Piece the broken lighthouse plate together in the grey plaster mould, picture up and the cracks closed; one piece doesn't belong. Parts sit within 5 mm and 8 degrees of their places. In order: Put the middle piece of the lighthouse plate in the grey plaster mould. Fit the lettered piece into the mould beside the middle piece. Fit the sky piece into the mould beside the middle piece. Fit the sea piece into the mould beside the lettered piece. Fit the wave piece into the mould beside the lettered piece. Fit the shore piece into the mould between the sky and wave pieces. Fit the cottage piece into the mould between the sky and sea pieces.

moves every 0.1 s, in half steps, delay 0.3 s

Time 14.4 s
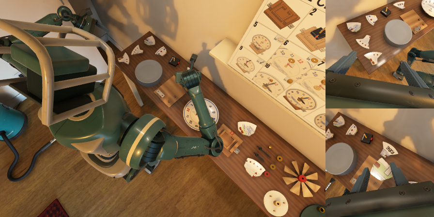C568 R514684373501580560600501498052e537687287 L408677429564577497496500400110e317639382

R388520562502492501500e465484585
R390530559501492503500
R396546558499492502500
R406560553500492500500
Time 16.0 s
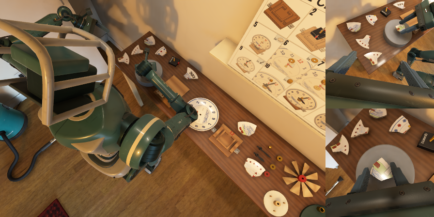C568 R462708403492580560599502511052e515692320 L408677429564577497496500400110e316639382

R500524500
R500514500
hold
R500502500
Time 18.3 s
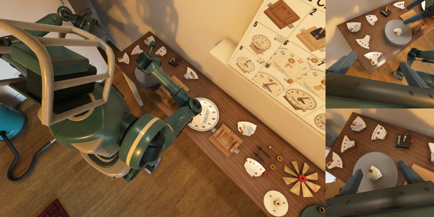C568 R474695402511582556597502478088e519684326 L408677429564577497496500400110e316639382

R557494490492568504500e515438520
R556500489494568506500e513442516
R554504488494568506500e513444513
R556508489496568507500e512444511
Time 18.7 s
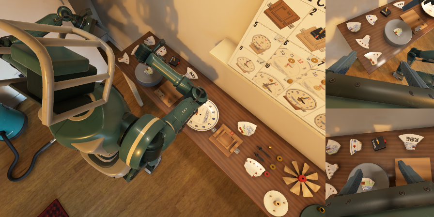C568 R486692400532586540576502435088e523669332 L408677429564577497496500400110e316639382

R553510490496568507500e510450507
R552514491497568508500e509452504
R549518492499566509500e508458503
R549522492499566509500e505462503
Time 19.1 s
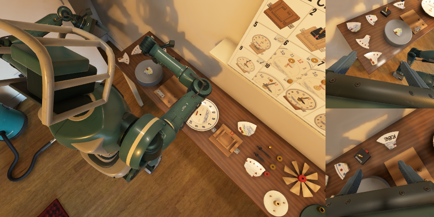C568 R498693398543589517536501407088e526658335 L408677429564577497496500400110e316639382

R548526494499566509500e503464502
R547530495502566508500e502466504
R546534500503566507500
R545540501504564508500
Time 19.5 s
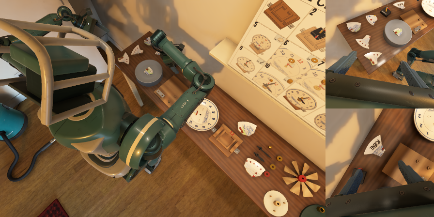C568 R508697396540591495488500401088e527649336 L408677429564577497496500400110e316638382

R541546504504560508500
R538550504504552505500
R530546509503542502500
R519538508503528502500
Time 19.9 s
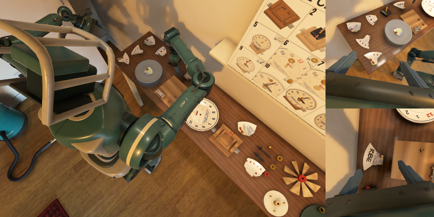C568 R517704396529594481444500417088e527646336 L408677429564577497496500400110e316639382

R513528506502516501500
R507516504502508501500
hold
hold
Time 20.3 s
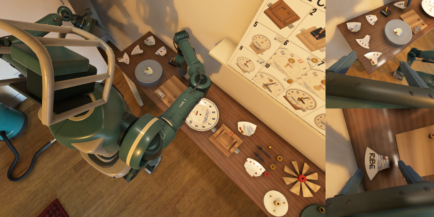C568 R523713397520595476424500435088e525652337 L408677429564577497496500400110e316639382

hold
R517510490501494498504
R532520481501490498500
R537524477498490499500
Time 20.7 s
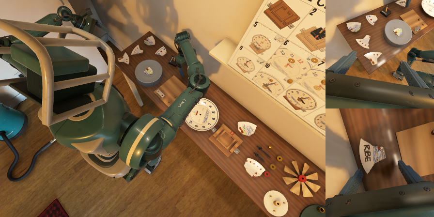C568 R524714398519595476422500437088e524653338 L408677429564577497496500400110e316639382

R528520483500490500500
R515510488500494500500
R505504496
hold
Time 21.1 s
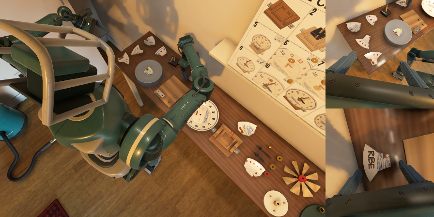C568 R530718395522595477426500432092e528654334 L408677429564577497496500400110e317639382

hold
R504512498
R507524497499502502500
R507526497
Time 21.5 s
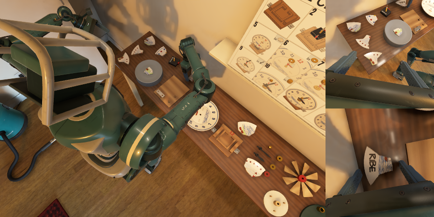C568 R531719394522595478428500431092e529655333 L408677429564577497496500400110e316639382

R503518499
R500510500
hold
R498502499
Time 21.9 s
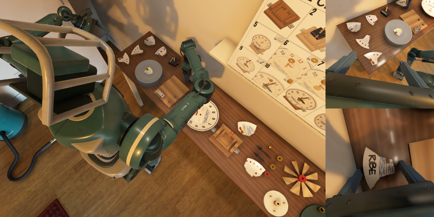C568 R532723393521595477427499432092e529656333 L408677429564577497496500400110e316639382

R496500495499500502500
R493498488496500507500
R490496483493500510500
R488496482492500509500
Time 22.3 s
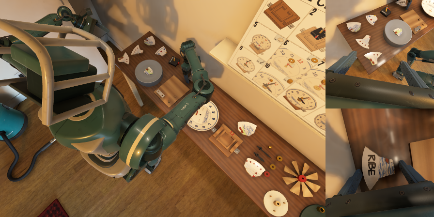C568 R532724393521595477427500432092e528657333 L408677429564577497496500400110e316639382

R488496482492502509500
R488496482493504507500
R490498483494506506500
R492498490495506504500
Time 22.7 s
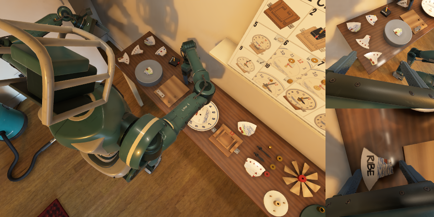C568 R530723390516595473427492432093e529657332 L408677429564577497496500400110e316639382

R494500494
R494500494499502502500
hold
R498502496
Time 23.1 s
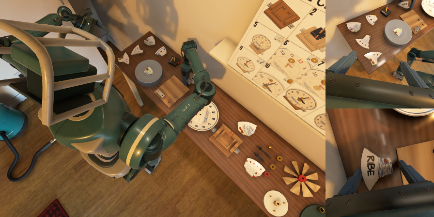C568 R528723388511594469425487435092e530657331 L408677429564577497496500400110e316639382

hold
hold
R498502499499500502480
hold
hold
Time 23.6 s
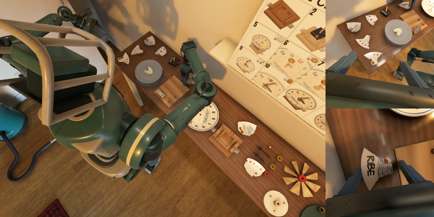C568 R527723387511594469425487435093e531658331 L408677429564577497496500400110e316639382

R500500500
R500490500
R496476499
R486456500501494498495
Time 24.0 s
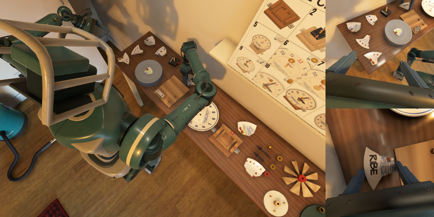C568 R527723387510594469425487435076e530658331 L408677429564577497496500400110e316639382

R474444499501484498500
R462444499501466498500
R455454499501448498500
R450464500504438498500
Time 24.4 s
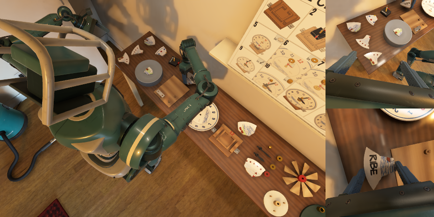C568 R525717387512594469427487433076e531656330 L408677429564577497496500400110e316639382

R448470501504436498500
R448478501504436498500
R447480503506436499500
R446484502504436501500
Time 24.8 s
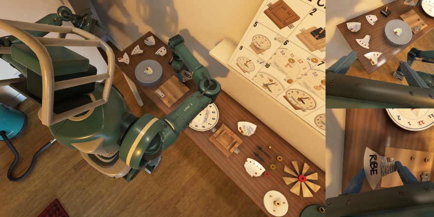C568 R515708386524595478456490411076e533650330 L408677429564577497496500400110e316639382

R447486500504436501500
R446488502504434501500
R446490502506436502500
R443492502505436503500
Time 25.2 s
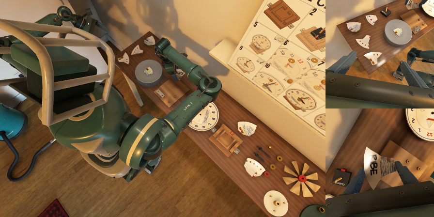C568 R504704387532595494502493400076e533647331 L408677429564577497496500400110e317639382

R443492502505434503500
R443494502505434503500
R442496500505434503500
R442496500505434503500e500492500
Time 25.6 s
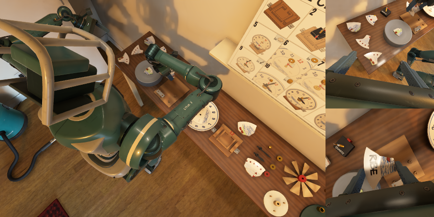C568 R493702387529595513547497412076e533645331 L408677429564577497496500400110e317639382

R442498500504434505500e500490500
R442500500503434507500
R441500499503434507500
R442500497503434507500
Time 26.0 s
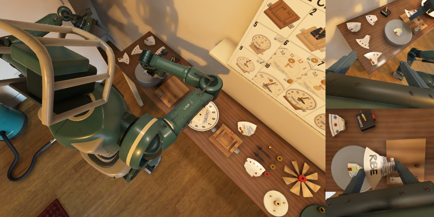C568 R481701387518595528583501444076e533644331 L408677429564577497496500400110e317639382

R440502496501432506500
R443504495501432506500
R444504494501432506500
R447506493500432507500
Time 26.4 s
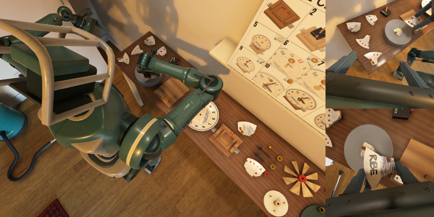C568 R468701386499594533599505488076e534644331 L408677429564577497496500400110e317639382

R448508491498432506500
R452512492498432506500
R455514491498432506500
R464516493498440503500
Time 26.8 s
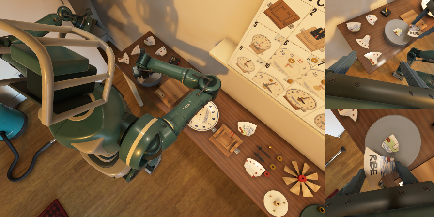C568 R457702385480594527593509537076e533646331 L408677429564577497496500400110e316639382

R476514493498452503500
R486514495499466502500
R494510498499478502500
R497506498500488500500
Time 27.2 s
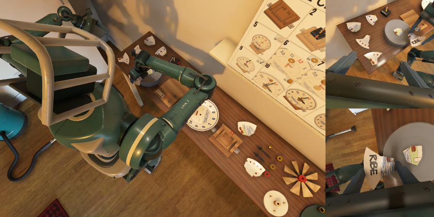C568 R448705383467594513567513573076e529649334 L408677429564577497496500400110e316639382

hold
hold
hold
R511512512500504500500
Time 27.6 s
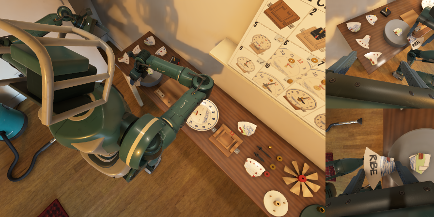C568 R447707383465593508556514582076e527651335 L408677429564577497496500400110e316639382

R522522525499508497500
R527528528499510497500
R522522525499508497500
R512518515
